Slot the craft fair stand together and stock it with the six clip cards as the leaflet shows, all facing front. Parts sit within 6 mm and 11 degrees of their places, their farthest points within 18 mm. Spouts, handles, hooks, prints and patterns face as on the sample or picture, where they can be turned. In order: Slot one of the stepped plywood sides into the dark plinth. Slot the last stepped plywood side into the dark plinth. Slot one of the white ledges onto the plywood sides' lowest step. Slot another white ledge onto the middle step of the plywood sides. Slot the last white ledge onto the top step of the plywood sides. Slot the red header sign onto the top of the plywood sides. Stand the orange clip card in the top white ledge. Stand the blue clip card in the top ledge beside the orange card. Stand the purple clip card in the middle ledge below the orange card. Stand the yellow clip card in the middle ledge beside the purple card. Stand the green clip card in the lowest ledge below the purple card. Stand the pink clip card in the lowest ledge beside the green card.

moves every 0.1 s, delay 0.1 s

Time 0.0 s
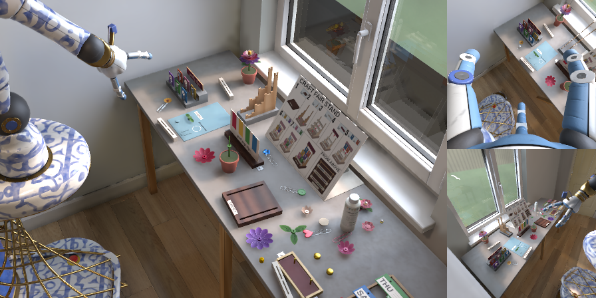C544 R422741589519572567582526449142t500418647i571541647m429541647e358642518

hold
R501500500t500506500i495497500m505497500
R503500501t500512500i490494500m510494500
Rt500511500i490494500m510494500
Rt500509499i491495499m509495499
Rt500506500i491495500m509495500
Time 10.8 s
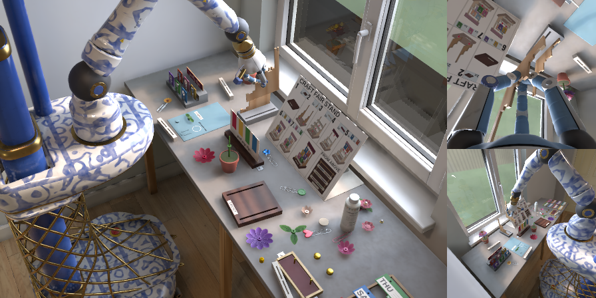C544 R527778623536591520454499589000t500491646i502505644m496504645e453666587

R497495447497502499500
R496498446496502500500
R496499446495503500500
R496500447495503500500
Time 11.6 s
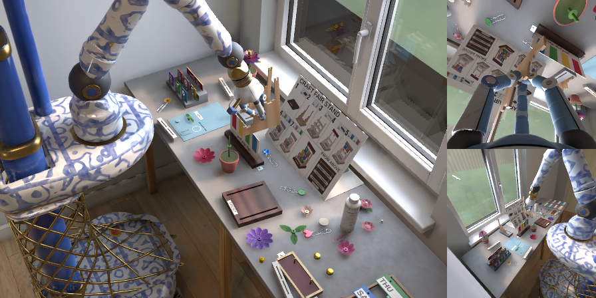C544 R524776577539592507461509592000t500491646i502505644m496504645e450656565

R497508448498502501500
R497512448499502502500
R496516449499502503500
R497521451500501504500
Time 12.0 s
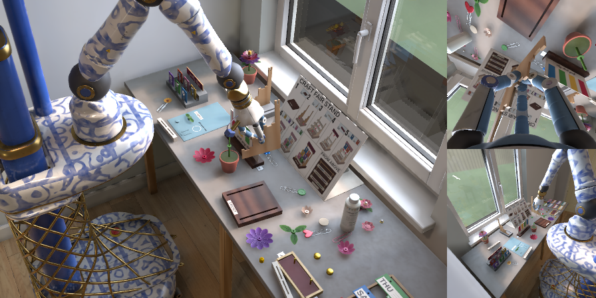C544 R523781554537593504464511593000t500491646i502505644m496504645e452656552

R497525453502500504500
R498529455503500504500
R498532458504500505500
R498535465504499505500
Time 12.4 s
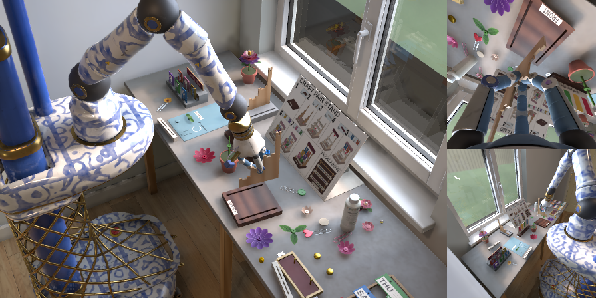C544 R522792534530595506464506593000t500491646i502505644m496504645e457663533

R498535473503499504500e514529469
R499529486502500502500e513523483
R500522496
R500512499
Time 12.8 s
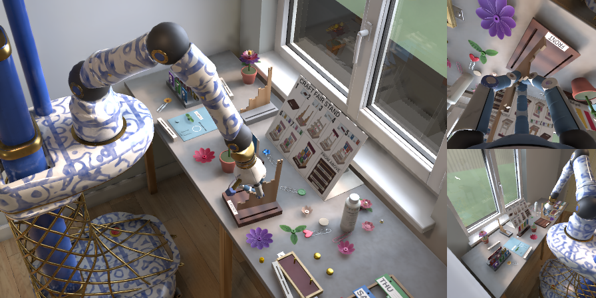C544 R521806524525596511463500593000t500491646i502505644m495504645e463675519

hold
hold
hold
hold
hold
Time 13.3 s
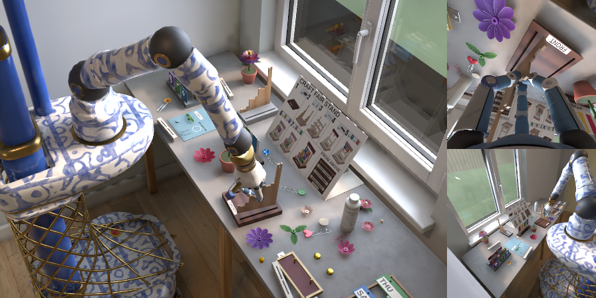C544 R521808524526596510463500593000t500491646i502505644m496504645e465678519

hold
R501501500499499499500
R502503499499498499500
R502504498499497498500
R502504497499497498500
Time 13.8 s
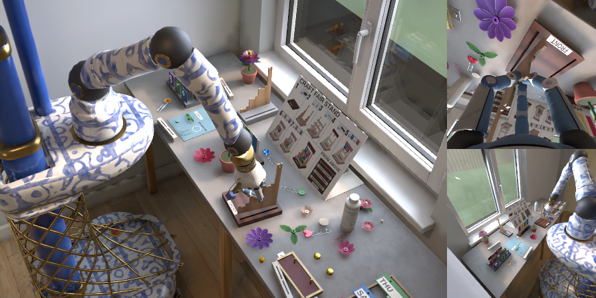C544 R522809524526596510462501592000t500491646i502505644m495504645e465678519

R502504498499497498500
R502504499499498498500
R501502499499499499500
Ri474481474
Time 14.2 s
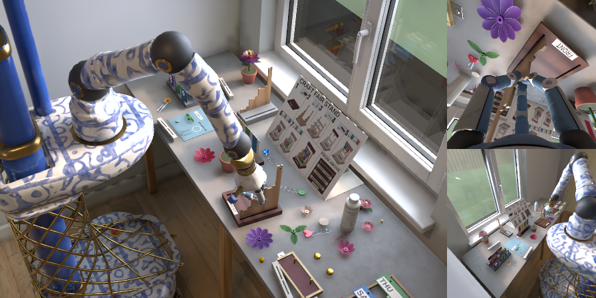C544 R523811523529595509458504591000t500491646i502505644m495504645e465680517

hold
hold
hold
hold
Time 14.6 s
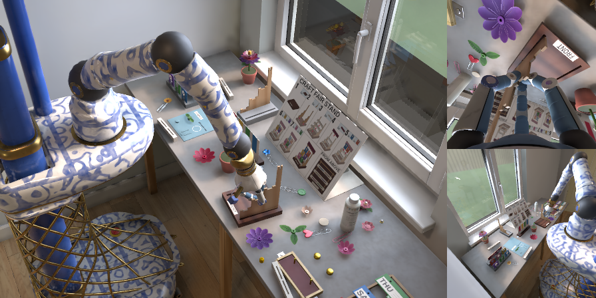C544 R523811523529595509458504591000t500491646i502505644m495504646e466680517

hold
R500500500500499499500
R500500500500498499500
R500500500500498499500
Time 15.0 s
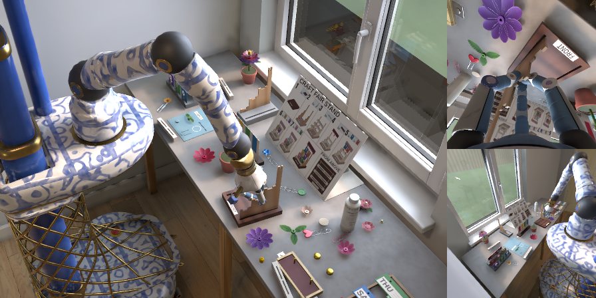C544 R523811523529595509457504590000t500491646i502505644m495504646e465680517

hold
hold
hold
hold
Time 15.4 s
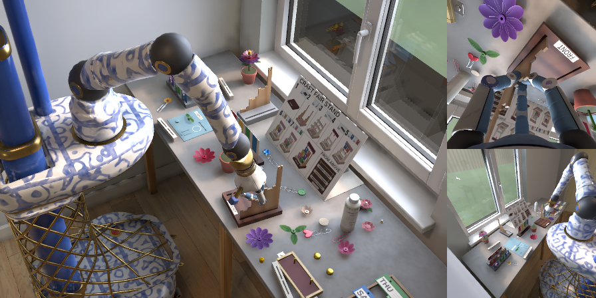C544 R523811523530595510456505589000t500491646i502505644m495504646e465680516

hold
Rm530482471
hold
hold
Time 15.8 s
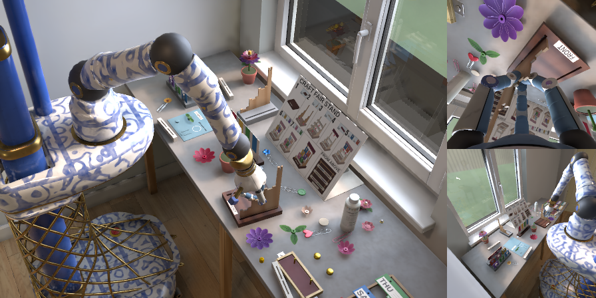C544 R523811523530595510456505590000t500491646i502505644m495504646e465680516

hold
hold
hold
R499500500499499500500
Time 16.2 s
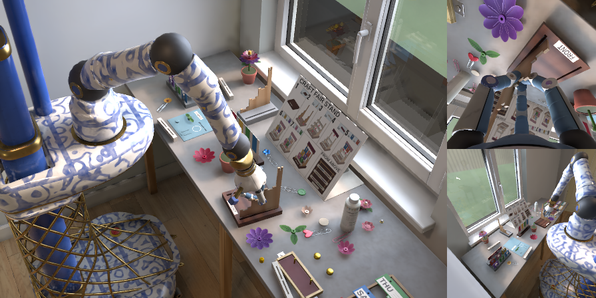C544 R523811523530595510456505590000t500491646i502505644m494504646e465680516

R499500500498497500500t500527481
R500500500498496500500
R500499500498496500500
hold
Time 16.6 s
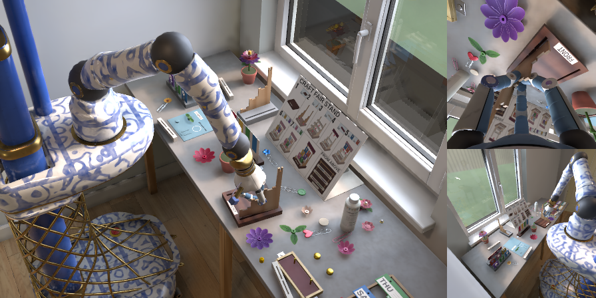C544 R523811523529595509453507588000t500491646i501505644m494503646e466680517

hold
hold
hold
hold
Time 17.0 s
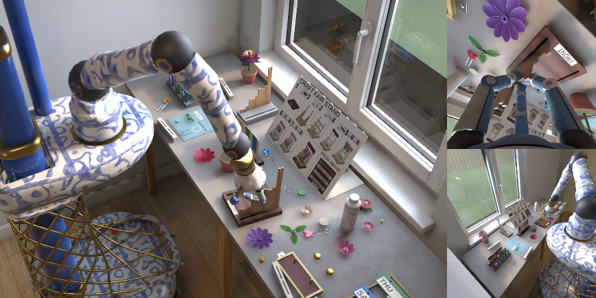C544 R523811523529595508451508587000t500491646i501505644m494503646e466680517

hold
hold
R500500500500499500500
R500500500499497500500
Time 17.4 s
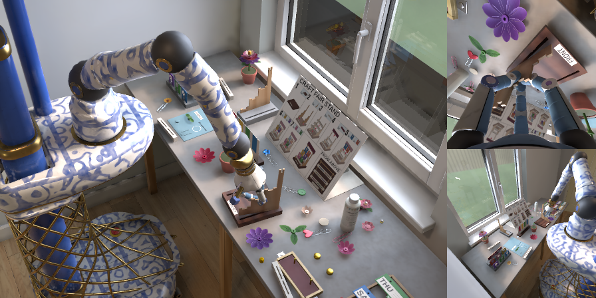C544 R523811523529595508451508587000t500491646i500506643m493503646e466680517

R500500500499496500500
R500500500499496499500
R500500499499496499500
R500500500499496500500
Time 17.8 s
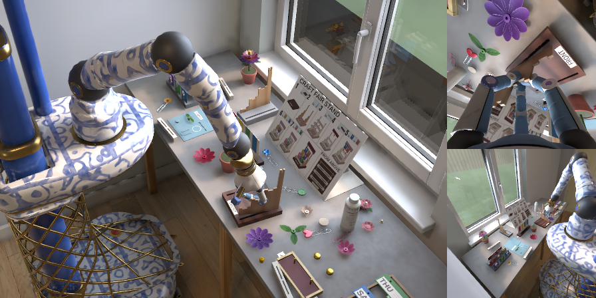C544 R523811522529595508447509584000t500491646i500506643m493502646e466680517

R500500500499496500500
R500500500499497499500
hold
Rt500527482
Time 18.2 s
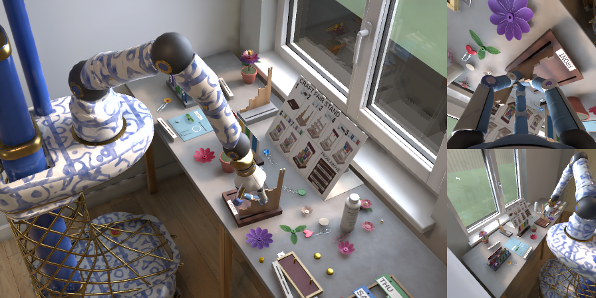C544 R523811522529595508442511581000t500491646i499506643m493502646e465680516

hold
hold
Ri478480476
hold
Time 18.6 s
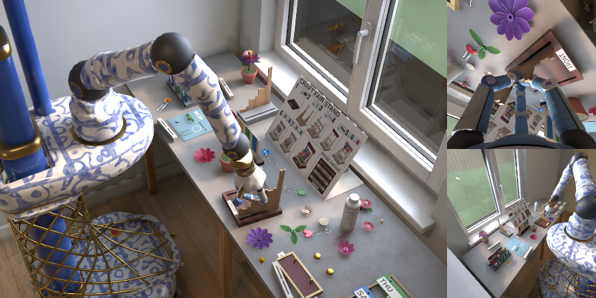C544 R523811522530595508442511581000t500491646i498506643m492502646e465680516

Rm533483470
hold
hold
hold
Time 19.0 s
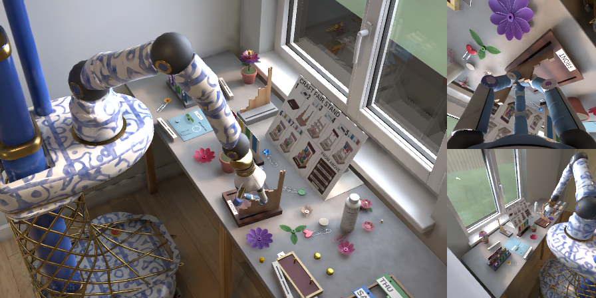C544 R523811522530595508442511581000t500490647i498505642m492502646e465680516

hold
hold
R500499500501502501500t500523485i483482482m529486476
R500498500502505501500t500520488i487483486m526489480
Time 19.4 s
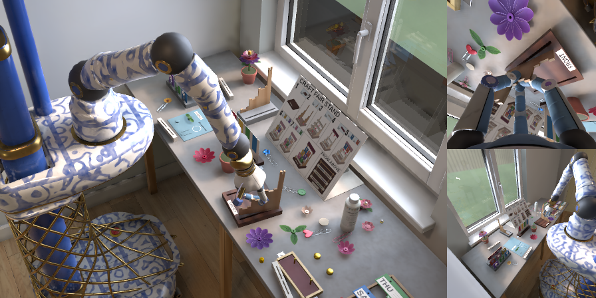C544 R523811522530595508442511581000t500490647i498506642m491501646e465680516

R500498500503506501500t500518490i489485489m522489484
R499499500503506501500t500516491i491486491m521490486
R499499500502507501500t500516492i493486492m519491487
R500499501502507501500t500515492i494487493m519493488
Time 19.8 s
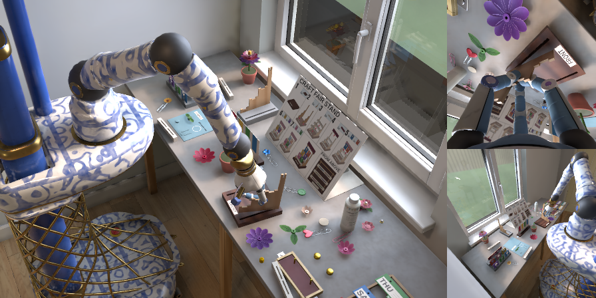C544 R523811522529595510449507586001t500490647i498505642m491501646e465680516

R500499501503506501500t500515492i495488494
R500499500503506501500t500515492m519494488
R500498500503506501500i496488495m518494489
R500498500502506501500t500514493
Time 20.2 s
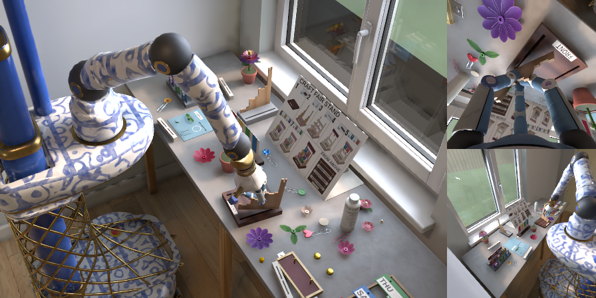C544 R522811523528595510457503590001t500489648i498505642m490501647e465680516

R499499500501504501500
Rm518495489
R500500500i497489495
hold
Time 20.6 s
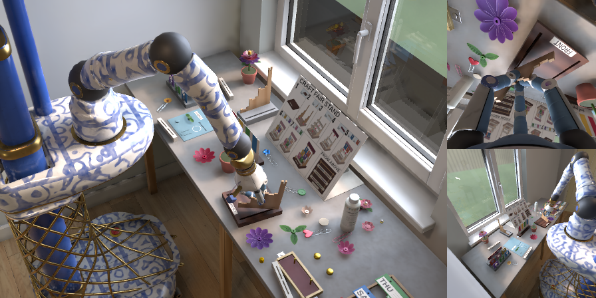C544 R522810523528595511463500593001t500489648i499505642m490501647e465680516

hold
Ri497488496m517495490
hold
hold
R500500500498496499500
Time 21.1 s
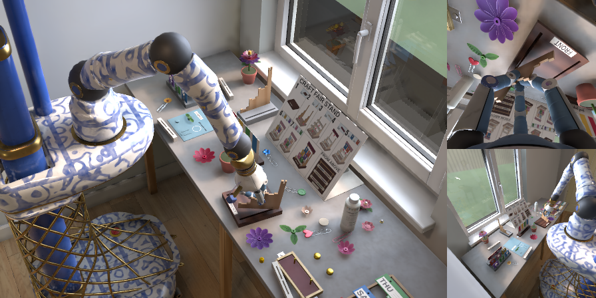C544 R522810523528595511462500593001t500489648i499505642m491501647e465680516

R500500500495493498500
R499500500494492498500
R500500501494491498500
R500500500494491498500
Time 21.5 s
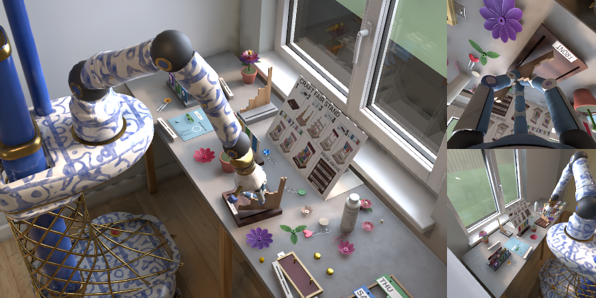C544 R522810523529595508455506589001t500489648i499505642m491501647e465679518

R500500500494492498500
R499500500494491497500
R499500500494491497500t499514493
R500500500494492498500t499514493
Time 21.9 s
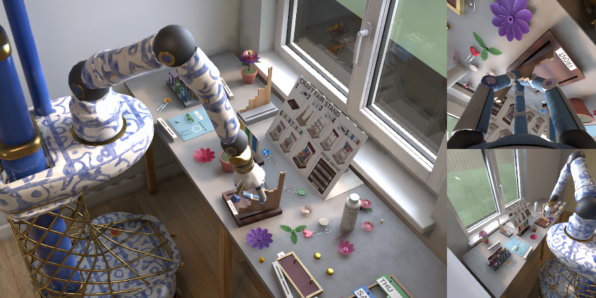C544 R522811523531595503444516581001t500489648i499505642m491501647e467678522

R500500500494492498500t499514493i497488496
R500500500494491498500
R499500500494492498500t499514493
R499500501496495499500t499514493i494491495
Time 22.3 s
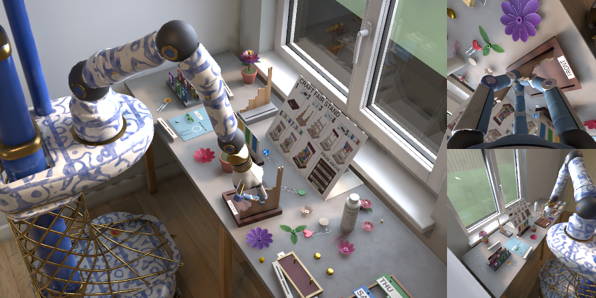C544 R522811522534594499435525572001t500489648i499505643m491501647e468677526

Rt499514493
Rt499514493
Rt499514493
Rt499514493
Rt499514493
Rt499514493
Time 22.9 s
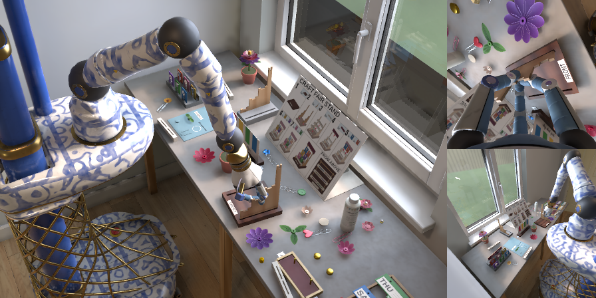C544 R522811523535594497432528568001t500489648i499505643m490501647e469677528

Rt499514493
Rt499514493
Rt499514493
Rt499514493
Rt499514493
Rt499514493
Rt499514493
Rt499514493
Rt499514492
Rt499514492
Rt499514493i495490495
R500501500t499513493i495489495
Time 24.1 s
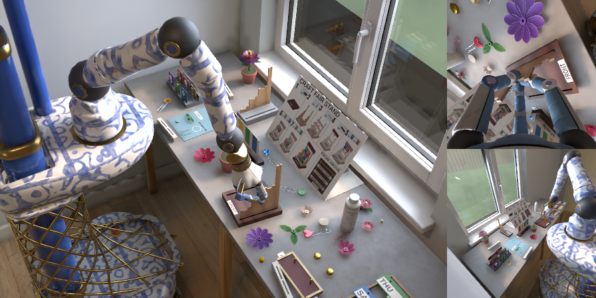C544 R522811523535594497432528568001t500490648i499506643m490501647e469677528

R500503500t499513493
R500503500t499514493
R500503500t499514493
R500503500t499514493
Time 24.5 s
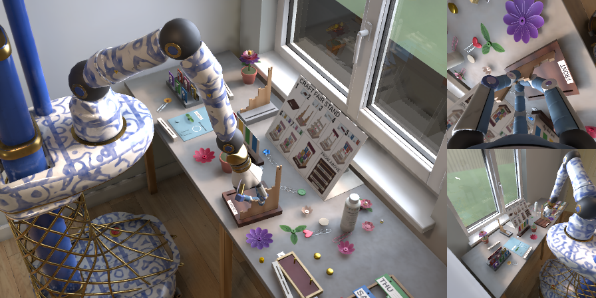C544 R522812523535594497432528568001t500489648i499505643m490501647e469678528

R500503500t499514493
Rt499514493
Rt499514493
Rt499514493
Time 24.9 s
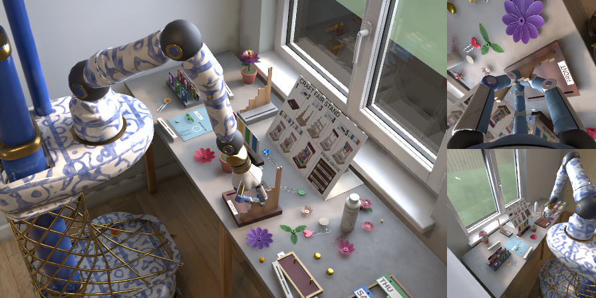C544 R522813523535594497432528568001t500490648i499505643m490501647e470679528

Rt499514493
Rt499514493
Rt499514493
Rt499514492
Rt499514492
Rt499514493
Rt499513493
R500500499t499513493
Rt499514493
Rt499514493
Rt499514493
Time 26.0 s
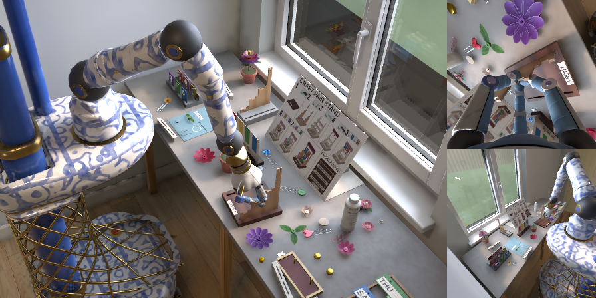C544 R522813522535594497432528568001t500489648i499505643m490501647e470679528

Rt499514493
Rt499514493
R500501500t499514493
R500502500499500500500t499514493
R500503500498500500500t499514493
R500504500t499514492
R500504500t499514492i494491495
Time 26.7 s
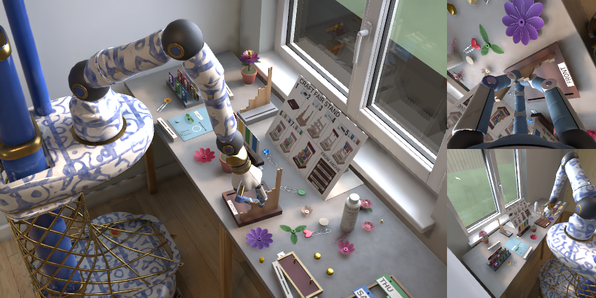C544 R522814522535593496432529567001t500489648i499505643m490501647e471679529

R500504500t499514492
R500504500t499514493
R500505500t499514493
R500505500t499514493
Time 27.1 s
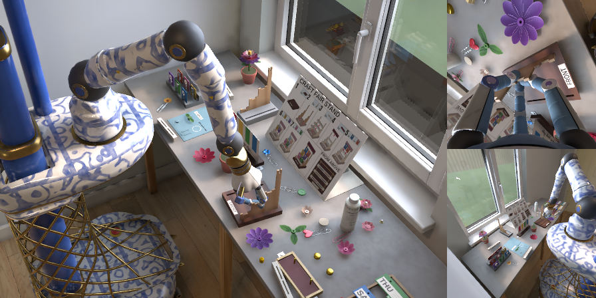C544 R522815522535593496432529567002t500490648i499506642m490501647e472681530

R500505500t499514493i494490495
R500505500t499514493
R500505500t499514493
R500504500t499514492
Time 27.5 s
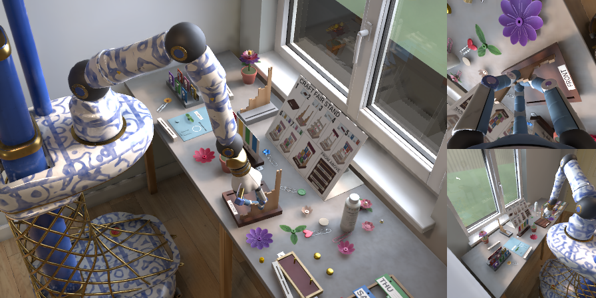C544 R522817523535593496432529567002t500490648i498505642m490501647e473682530

R500503499t499514492i495491495
Rt499514492
Rt499513493
R500502500500500500500t499513493
Rt499513493
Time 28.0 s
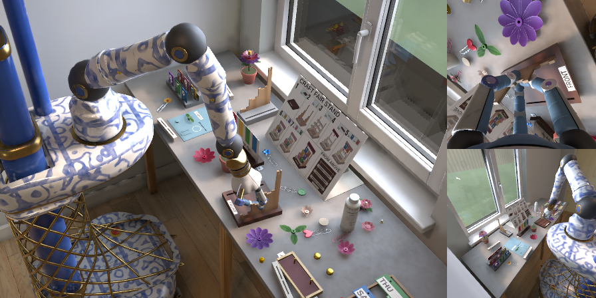C544 R522817523536593496432529567002t500490647i498505642m489501647e473682530

Rt499513493
Rt499512494i495493496m516494491
Rt500505497i498496498m508498496
R500501500t500499500i501500500m500501500
Rt500499500i501500500m499501500
Rt500499500i502500500m499501500
Rt500498499i502500500m499501499
R500499499t500497499i504501500m498502499
Rt500491499i514504502m494506499
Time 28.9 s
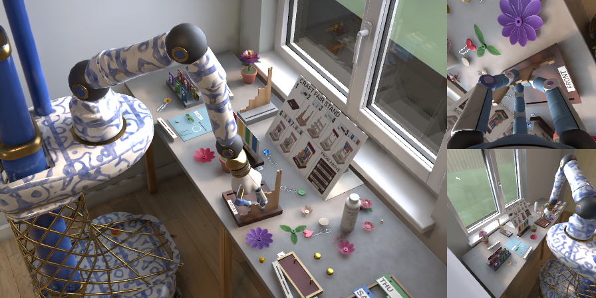C544 R522817523535593496432529567007t500486647i500507642m486502647e473682530

Ri519506504m495507500
Rt500495500i520506504
Rt500499500i517503503m499503500
Ri512500502
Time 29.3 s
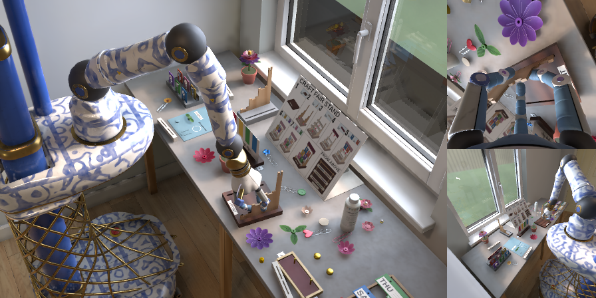C544 R522817522535593496432529567027t500478646i518514646m482509647e473682530

Ri508498502m500501500
Ri505497501
Ri503496501
Ri501496501
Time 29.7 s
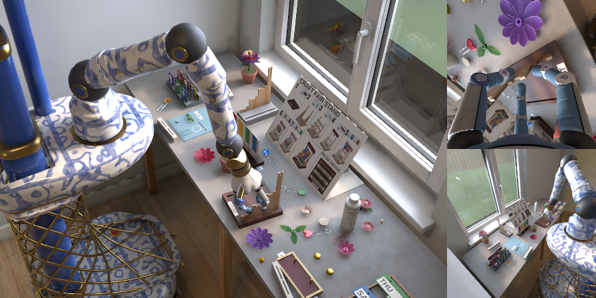C544 R522817523535593496432529567031t500478646i525513647m482510647e473682530

Ri499496501
Rt500501500i499499500m501500500
Rt500505499i493498497m505497498
Rt500507498i490497496m508496497
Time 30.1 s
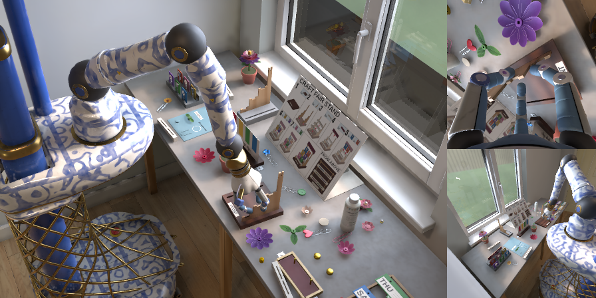C544 R522817522535593496432529567029t500479647i523511648m482510647e473682530

R500500501t500503499i495499498m504498498
R500500502t500502499i498499499m502499499
R499500503
Rt500501500i501500501m500500501
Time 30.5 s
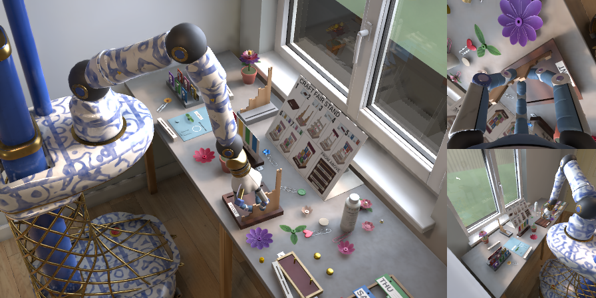C544 R522817523536593496432529567018t500482646i516510645m488507644e473682530

Rm499501501
Rt500500501i502501501
R500500501m499501501
Rm499500501
hold
Rt500497500i500500501m495502501
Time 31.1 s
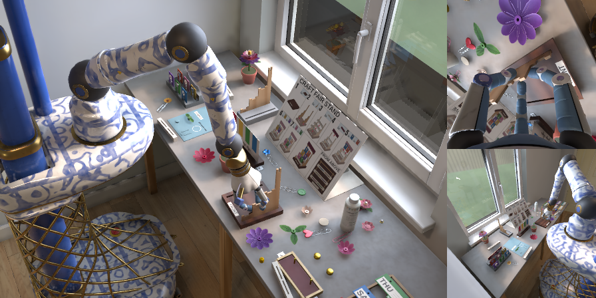C544 R522817523536593496432529567021t500482647i518511646m486508646e473682530

hold
hold
hold
R499498500
R497491499
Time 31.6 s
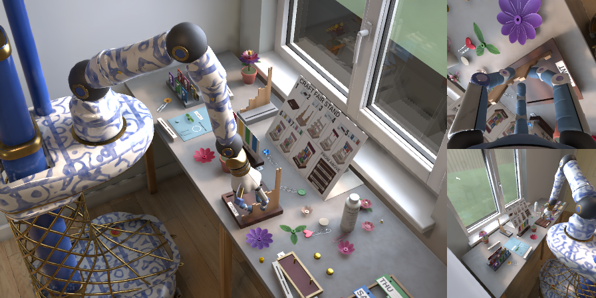C544 R522817523536593496432529567026t500479647i518511647m482510647e473682530

R495483498
R493476498
R492473500
R494470511501501500500
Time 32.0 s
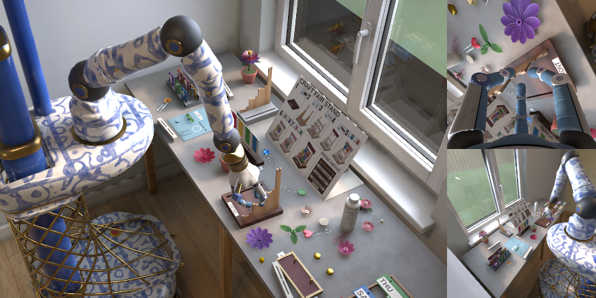C544 R520810523536593496432529567027t500479647i518511647m482510647e469676530

R496468525502502500500
R499467536503502499500
R500468541504503499500
R501469544504503499500
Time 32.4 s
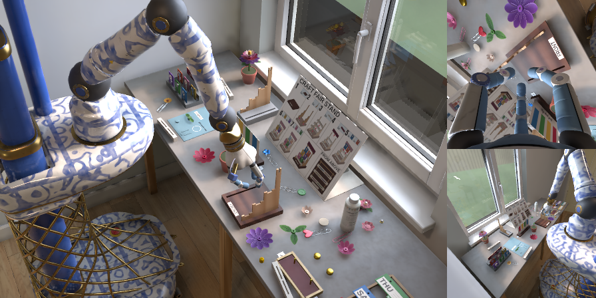C544 R518797532537593497434528570027t500479647i518511647m482510647e461665537

R501471546504503500500
R500474547504502500500
R501477548504502500500
R501480549505503500500
